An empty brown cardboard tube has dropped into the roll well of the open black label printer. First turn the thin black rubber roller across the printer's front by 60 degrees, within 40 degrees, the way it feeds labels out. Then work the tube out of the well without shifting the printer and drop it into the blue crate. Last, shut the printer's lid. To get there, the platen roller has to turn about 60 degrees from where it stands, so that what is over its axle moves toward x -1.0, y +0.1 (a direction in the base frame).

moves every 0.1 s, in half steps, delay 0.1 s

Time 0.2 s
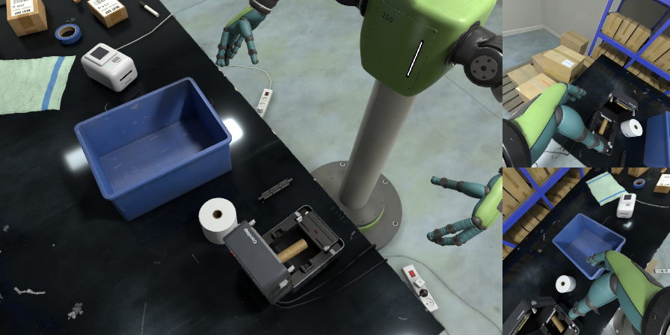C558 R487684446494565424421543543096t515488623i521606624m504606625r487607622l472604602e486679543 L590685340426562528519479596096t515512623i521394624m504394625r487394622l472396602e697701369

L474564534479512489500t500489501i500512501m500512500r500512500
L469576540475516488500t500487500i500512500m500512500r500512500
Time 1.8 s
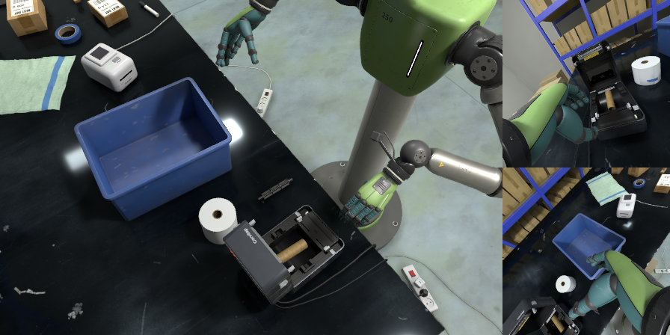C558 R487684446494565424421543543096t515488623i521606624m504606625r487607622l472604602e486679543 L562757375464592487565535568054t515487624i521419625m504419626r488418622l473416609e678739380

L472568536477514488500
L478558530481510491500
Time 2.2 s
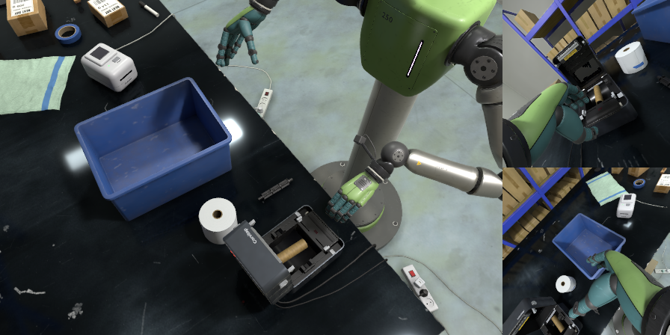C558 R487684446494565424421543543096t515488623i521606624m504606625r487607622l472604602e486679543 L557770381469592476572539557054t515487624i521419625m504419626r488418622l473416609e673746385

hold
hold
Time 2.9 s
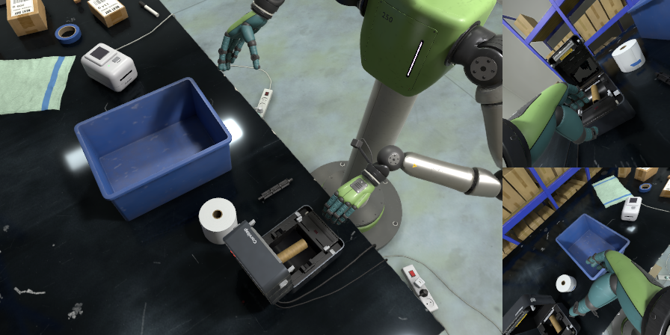C558 R489688442497566425414536536087t515496624i521597626m504598625r488598622l472598605e485681541 L555775380466591474572542555054t515487624i521419625m504419626r488418622l473416609e673748388

R519542459505470522500t500512500i500489500m500488500r500488500l501495503 L487544489494500506500e497512514
R519542459505470522500t500512500i500489500m500488500r500488500l501490503 L491538493
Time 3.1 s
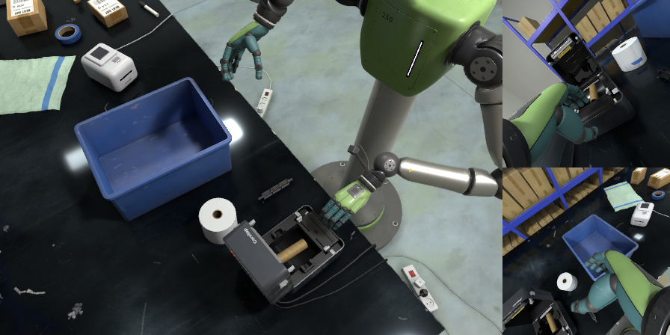C558 R491693438500568426408529526074t515502624i521590626m504592625r488592622l472596606e485683540 L553781378464589472571545554054t515487624i521419625m504419626r488418622l473416609e673750390

R519542459505470520500t500513500i500489500m500488500r500488500l501487503 L496530496
R519542459505470520500t500504500i500499500m500499500r500495500 L498524498
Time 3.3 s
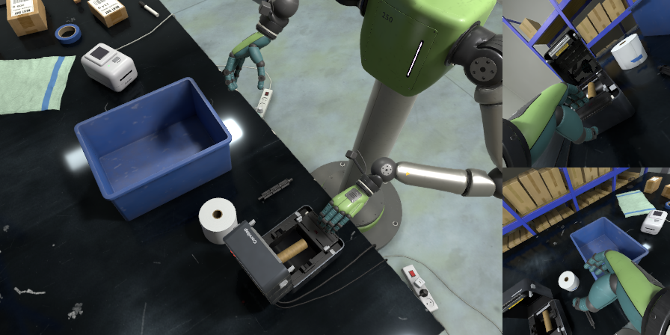C558 R493697434503569428404523518062t515508624i521585626m504585625r488585622l473592608e485684539 L552784377463588471570547554054t515487624i521419625m504419626r488418622l473416609e673750390

R519540459505470522500t501515498i500493499m500497499r500496500l500493500 L500522500
R519540459505470522500t500501500i500496500m500496500r500497500l500497500 L502520502
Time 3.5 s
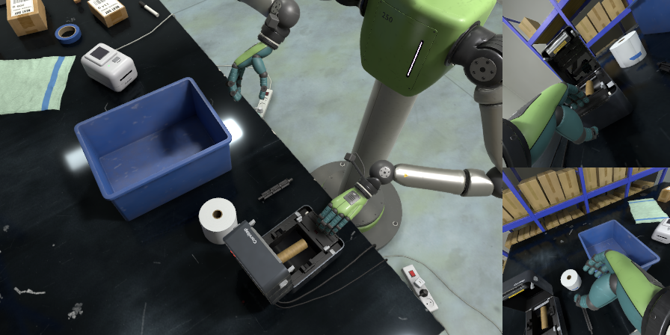C558 R495703428506572430401513504052t515514624i521581626m504581625r488580622l473583609e484688535 L552787377463588471570547554054t515487624i521419625m504419626r488418622l473416609e672752392

R519540459505470522500t500502500m500495500l500497500 L506518504
R519542459505470522500t500501500m500499500 L508520505
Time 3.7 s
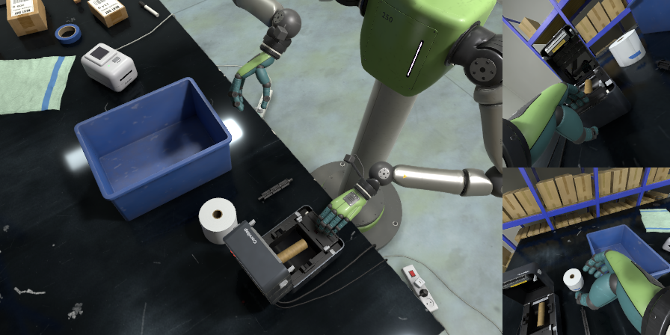C558 R497706425507573432400506496043t516520624i521577625m504580625r488579622l473580609e484689534 L552788377463588471570547554055t515487624i521418625m504417625r488418622l473416609e673752392

R517542459505470520500t501515498i500492499m500498500 L511518507m500503500
R517542457505470520500t500499500i500500499m500499500 L515516509i500504500m500505500
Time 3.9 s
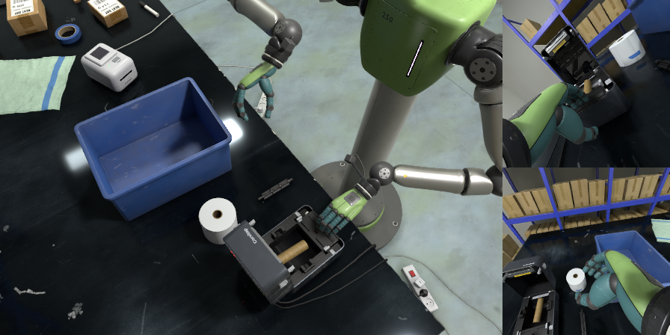C558 R500712419509576436402496481043t515519624i521576626m504578625r488577622l473579609e484692531 L552789378462587470569548553058t515487624i521415625m504414625r488417622l473416609e674752393

R519542457505470522500i500501500 L515516511i500506501m500508500
R521542458505470522500t499491501 L517514513i500509500m500510499
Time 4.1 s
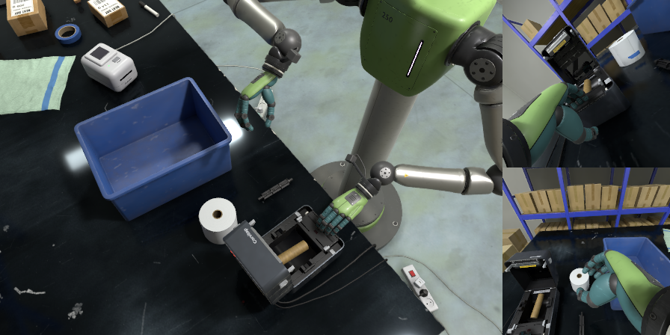C558 R502717415511578439405490470035t516524624i521573625m504576625r488577622l473579609e484694528 L553789378462587470569549553061t515488624i521412625m504412626r487415622l473416609e675752394

R521542458507470522500 L517512513i500511500m500512499r500504500
R519542457505470522500 L515512511i500512500m500514499r500505500
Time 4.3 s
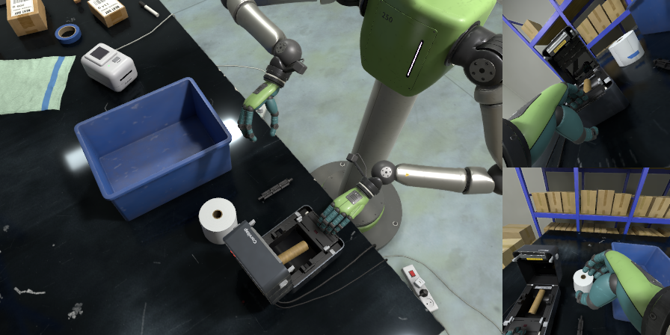C558 R503720411511580441409485462042t515518624i521575625m504576625r488577622l473579609e484695526 L554789379462587470569549553062t515488624i521412625m504411626r487415622l473416609e675752394

R519540459505472520500 L511502507i500513500m500517498r500501500
R519540461505472520500e500504470 L508488505i499513500m500519498
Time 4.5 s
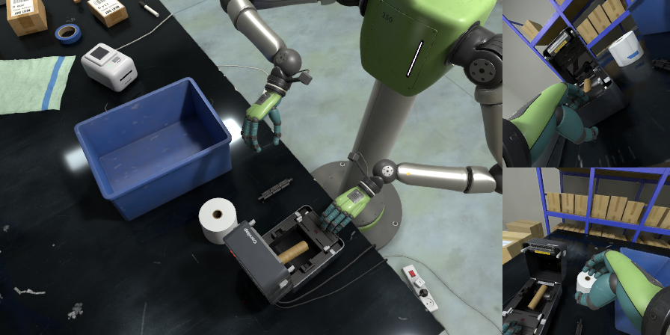C558 R506726406511583445417477448043t515518624i521576625m504576625r488577622l473579609e484697521 L555788380462587470569549553061t515488624i521415625m504410626r487419622l473416609e676752394

R518534463505474518500 L502476500i500505500m500518497
R514526471503480514500 L494466494i500498500m500502500
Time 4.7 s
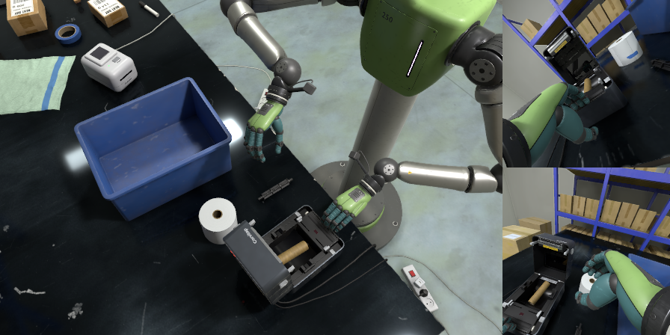C558 R508731401510585449425473439043t515518624i521576625m504576625r488577622l473579609e484697518 L556787380463588471570547554048t515488624i521425625m504426624r487419622l473416609e676751393

R509516485503488508500 L494476496i500494500m500493501
R502506496 Lm500491502
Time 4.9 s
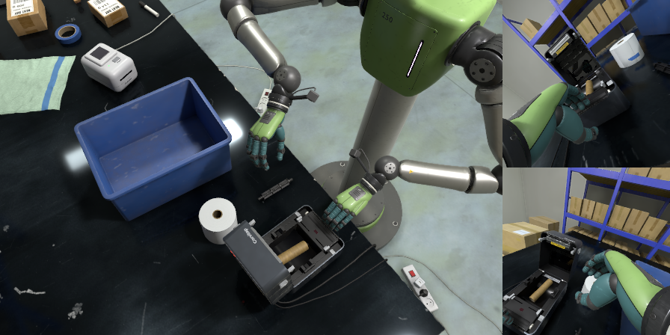C558 R510733399510586451431470434043t515518624i521576625m504576625r488577622l473579609e485697516 L555783380463588471570547554047t515488624i521423625m504427624r487419622l473416609e676750392

L500498500m500493501
hold
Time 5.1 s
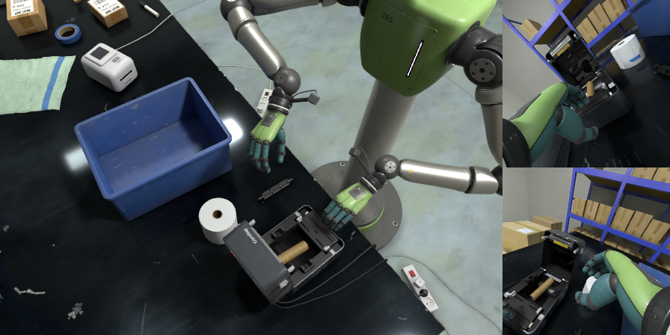C558 R510734398510587451432470433043t515518624i521576625m504576625r488577622l473579609e485697516 L555783380463588472570547554052t515488624i521420625m504421625r487419622l473416609e676750392

R502500498500498502500 L500496496t500502500i500498500m500497500r500498500l500499500e499494490
R507512487501490508500 L498476476t500507500i500492500m500492500r500492500l501496500e498480472
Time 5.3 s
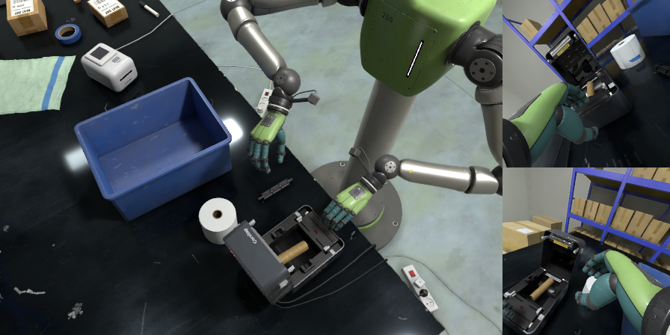C558 R510734398510587451432470433043t515518624i521576625m504576625r488577622l473579609e485697516 L555783380463588472570547554053t515488624i521419625m504419625r487419622l473416609e675750391

R512528473503480514500 L495452452502500498500t500513500i500487500m500487500r500487500l501492499
R518538463505474518500 L494438434t500517500i500483500m500484500r500485500l500489497
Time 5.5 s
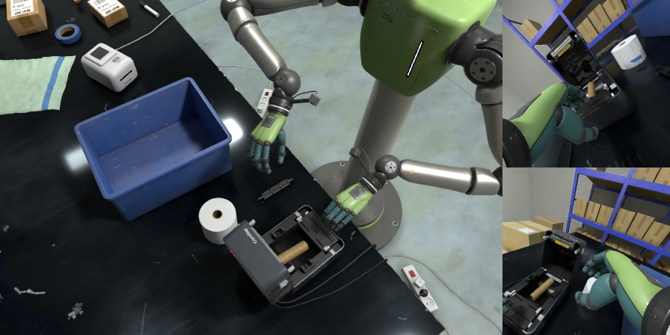C558 R511736397509587452437468430043t515518624i521576625m504576625r488577622l473579609e485698514 L555779376463589472570546554062t515491624i521415625m504415625r487414622l473413609e675747386

R519538459505472520500 L493430428502500498500t500518499i500483499m500483500r500486500l500488495
R521540458505472520500 L493430426502500498500t500513499i500488499m500487500r500487500l499489495
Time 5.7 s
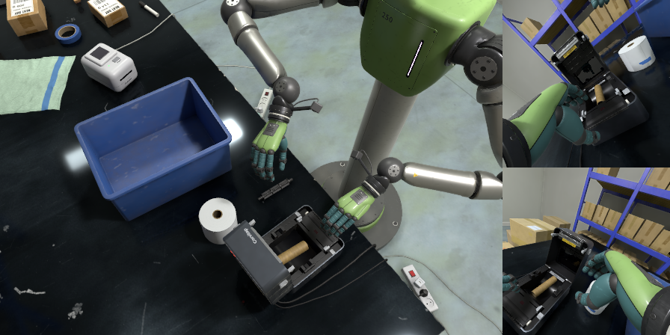C558 R512739393508589454444466424043t515518624i521576625m504576625r488577622l473579609e485698512 L554774371464589472571546554078t515499624i521407626m504407626r487406622l473408608e675744383

R521542458505470522500 L491430424502500496500i500494499
R521540458505470522500 L489432423504502496500
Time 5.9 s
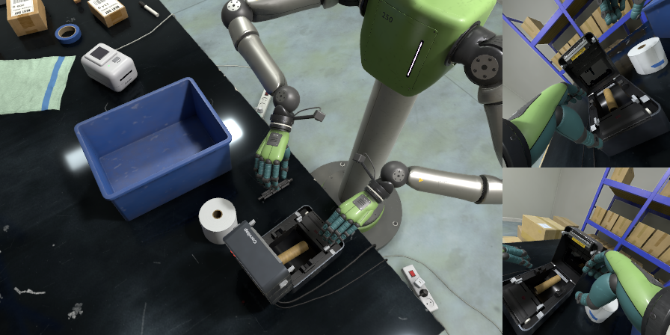C558 R514743389506590457456464418043t515518624i521576625m504576625r488577622l473579609e486698507 L553766363465590473571545555096t515510624i521396625m504397626r487398622l473401605e674739378

R523538456505470520500 L487430421l500498499
R523538456507470520500 L487432421502500498500l500498499e483448457
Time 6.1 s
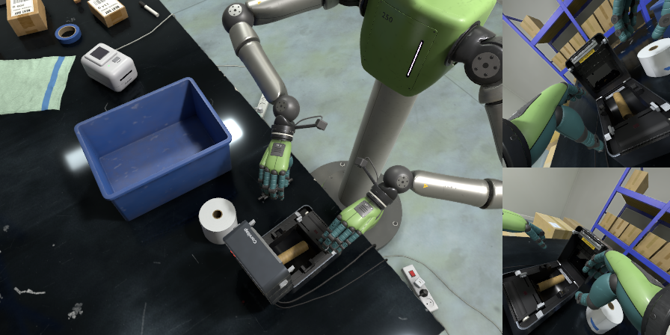C558 R517749383503592460472463412043t515518624i521576625m504576625r488577622l473579609e487697499 L552756352466591474572542555096t515512623i521395624m504394626r487394622l472397603e671731370

R525534454505470522500 L487434421
R525532454505472522500 L485438421502500498500
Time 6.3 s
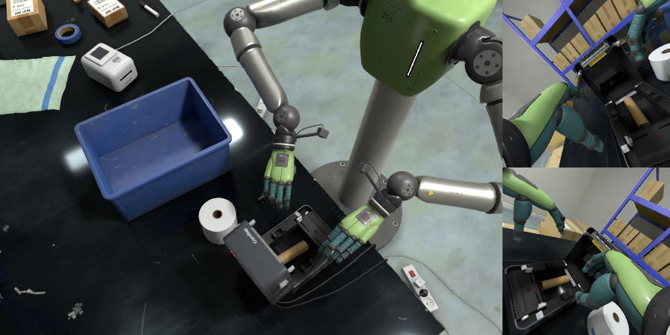C558 R519753378500593463485464408043t515518624i521576625m504576625r488577622l473579609e489696492 L550749343467591475572541555096t515512623i521395624m504394626r487394622l472396602e669726366

R527530454505472520500 L485438421502500496500
R527530452505470520500 L483442423502500498500
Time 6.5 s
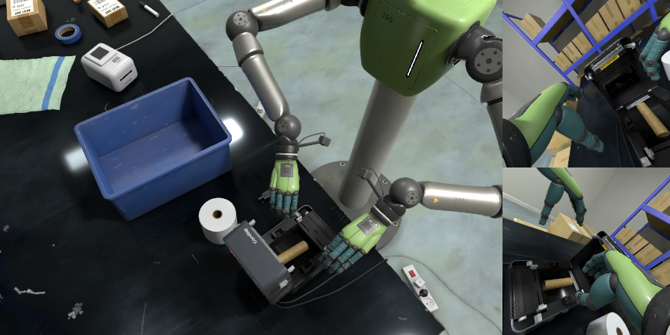C558 R522757373496594465499465406043t515518624i521576625m504576625r488577622l473579609e492693485 L549742334468592476573540555096t515512623i521395624m504394626r487394622l472395602e666721362

R527530452505470522500 L483446427502500498500
R525532458507470522500e536472433 L486454437502500498500
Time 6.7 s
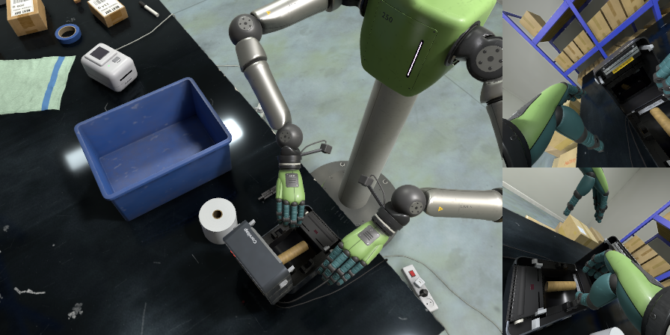C558 R525760368493594466512467406043t515518624i521576625m504576625r488577622l473579609e495690477 L547736326469592477573539556096t515512623i521395624m504394626r487394622l472395602e662718360

R520536467507470520500e536482441 L489464451
R512540473505472520500e535488450 L494482472
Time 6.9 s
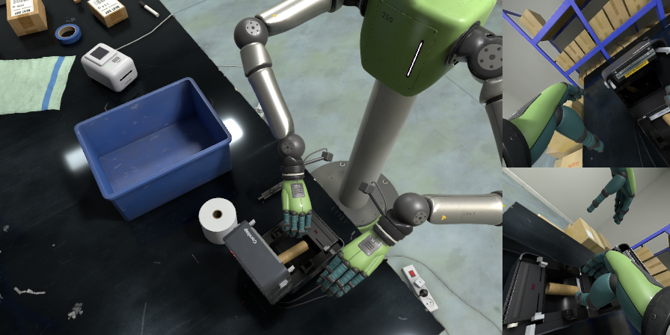C558 R527764363489594468526472408043t515518624i521576625m504576625r488577622l473579609e499688470 L545731320470593477574537556096t515512623i521395624m504394626r487394622l472395602e659716358

R509542479503474518500 L497494492
R503538488503480514500
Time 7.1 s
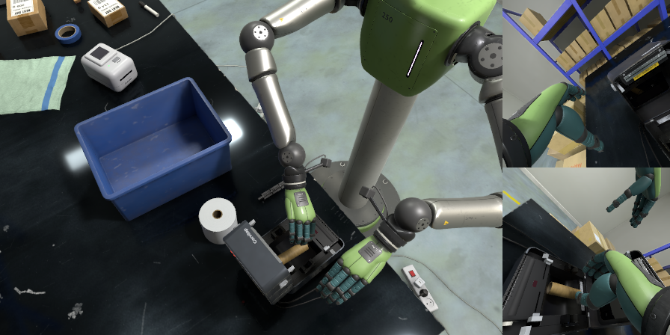C558 R528768361487594469535475410043t515518624i521576625m504576625r488577622l473579609e501687468 L545729317470593477574537556096t515512623i521395624m504394626r487394622l472395602e659716358

R500532494503484512500
R498518498503490508500
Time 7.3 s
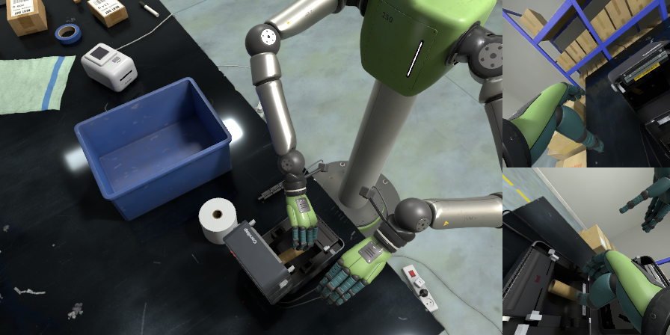C558 R528773359483594469545479413043t515518624i521576625m504576625r488577622l473579609e506685461 L545729317470593477574538556096t515512623i521395624m504394626r487394622l472395602e659716358

hold
hold
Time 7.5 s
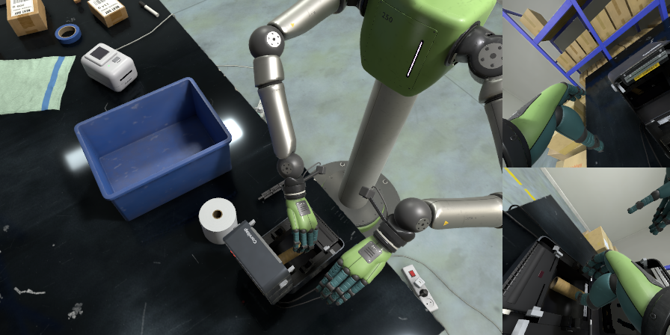C558 R528774359482593469548481415043t515518624i521576625m504576625r488577622l473579609e507684460 L545729317470593477574538556096t515512623i521395624m504394626r487394622l472395602e659716358

hold
R498516498494502496500
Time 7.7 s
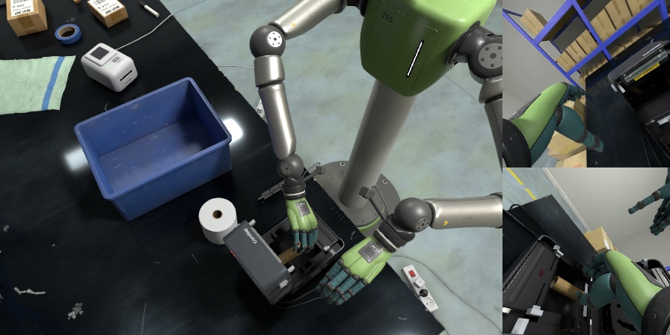C558 R528774359482593469548481415043t515518624i521576625m504576625r488577622l473579609e507684460 L545729317470593477574538556096t515512623i521395624m504394626r487394622l472395602e659716358

R492530497488504495500
R486538497486506497500
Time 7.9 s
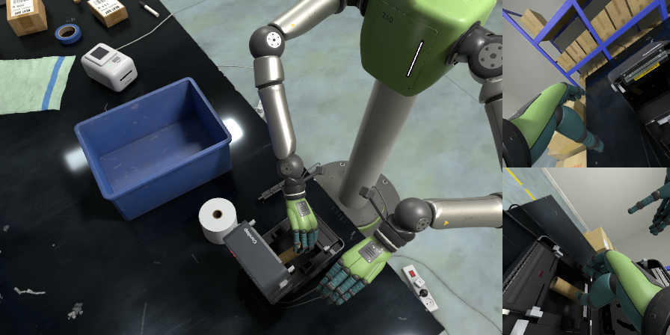C558 R528776359483593466547477415043t515518624i521576625m504576625r488577622l473579609e505693464 L545729317470593477574538556096t515512623i521395624m504394626r487394622l472395602e659716358

R488540495486506497500
R492540497
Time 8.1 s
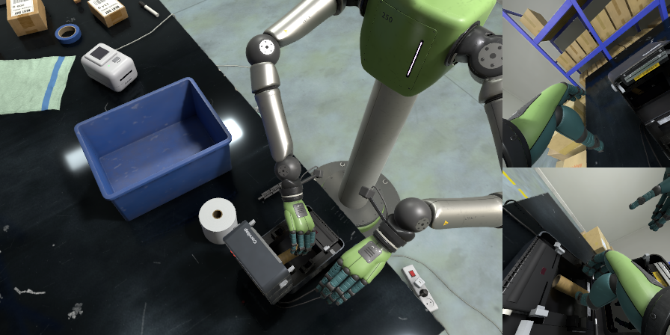C558 R527780358483591462545473415043t515518624i521576625m504576625r488577622l473579609e504703468 L545729317470593477574538556096t515512623i521395624m504394626r487394622l472395602e659716358

R492536497
R498530494
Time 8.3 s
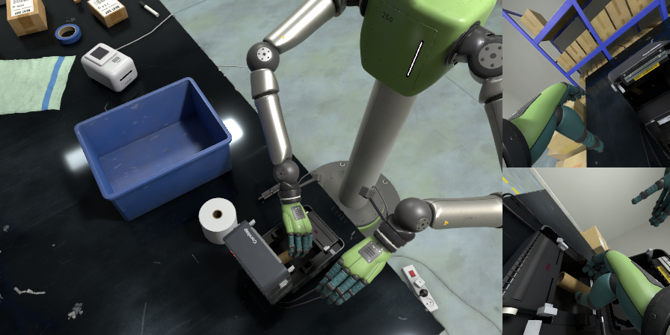C558 R526785358484590460544470415043t515518624i521576625m504576625r488577622l473579609e506707468 L545729318470593477574538556096t515512623i521395624m504394626r487394622l472395602e659716358

R498528494
R498522496
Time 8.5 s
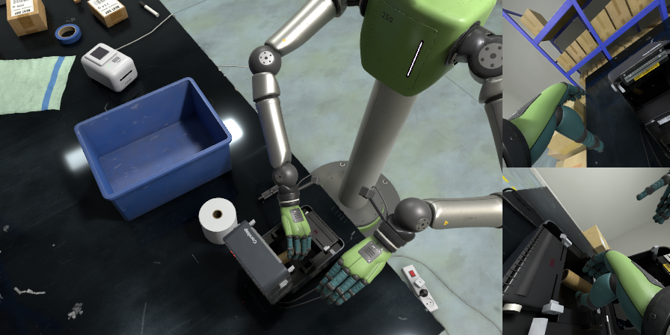C558 R525787357484590460544470415043t515518624i521576625m504576625r488577622l473579609e506708468 L545729317470593477574538556096t515512623i521395624m504394626r487394622l472395602e659716358

R500516496
R500510498
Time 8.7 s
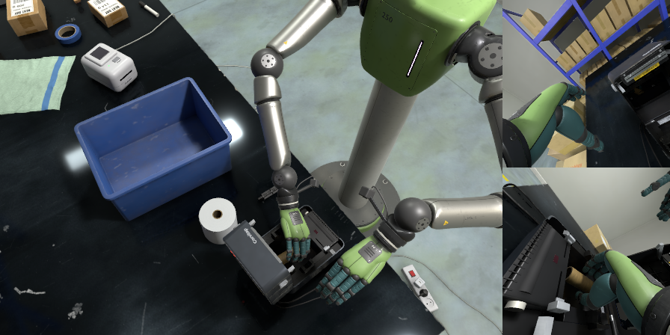C558 R525790357484590460544470415043t515518624i521576625m504576625r488577622l473579609e508710467 L545729317470593477574538556096t515512623i521395624m504394626r487394622l472395602e659716358

hold
hold
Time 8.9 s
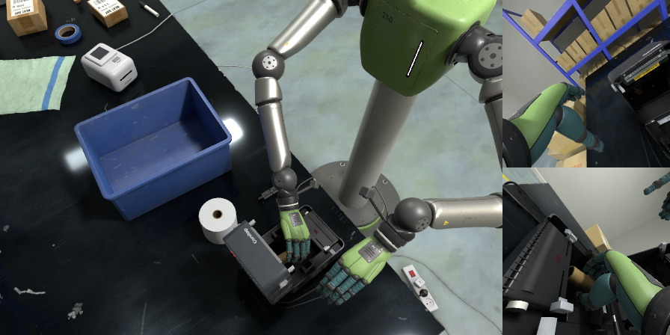C558 R525791357484590460544470415043t515518624i521576625m504576625r488577622l473579609e508711467 L545729317470593477574538556096t515512623i521395624m504394626r487394622l472395602e659716358

hold
Rt500503500i500497500m500497500r500497500l500498500
Rt500505500i500495500m500495500r500495500l500496500
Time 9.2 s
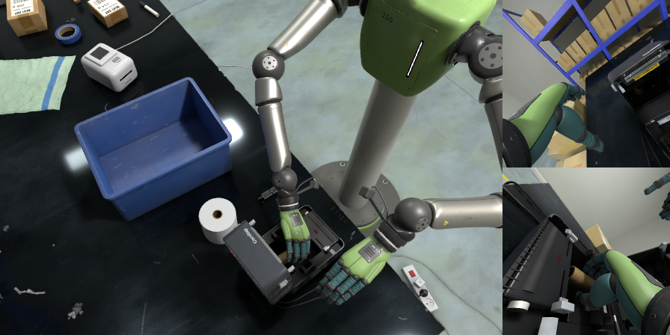C558 R525791357484590460544470415043t515518624i521575625m504576625r488576622l473579609e508711467 L545729317470593477574538556096t515512623i521395624m504394626r487394622l472395602e659716358

Rt500505500i500495500r500495500
Rt500504500i500495500m500495500r500495500l500496500
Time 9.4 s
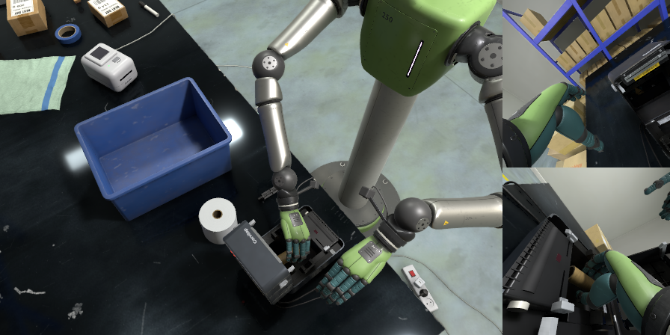C558 R525791357484590460544470415037t515521624i521572625m504573625r488573622l473576609e508711467 L545729317470593477574538556096t515512623i521395624m504394626r487394622l472395602e659716358

Rt500504500i500495500m500495500r500495500l500496500
Ri500495500m500495500r500495500l500496500
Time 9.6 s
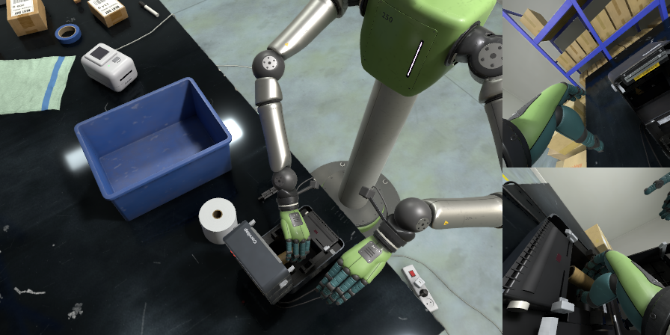C558 R525791357484590460544470415031t515523624i521569625m504570625r488570622l473574609e508711467 L545729317470593477574538556096t515512623i521395624m504394626r487394622l472395602e659716358

Rt500504500i500495500m500495500r500495500l500496500
Rt500499500i500495500m500501500r500499500l500495500
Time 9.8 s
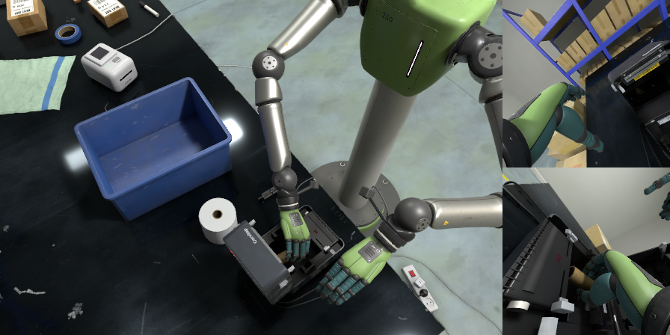C558 R525791357484590460544470415029t515523624i521567626m504568625r488568622l473572609e508711467 L545729317470593477574538556096t515512623i521395624m504394626r487394622l472395602e659716358

Rt500504499i500498499m500500499r500499500l500493500
Rt500509498i500497499m500499499r500498499
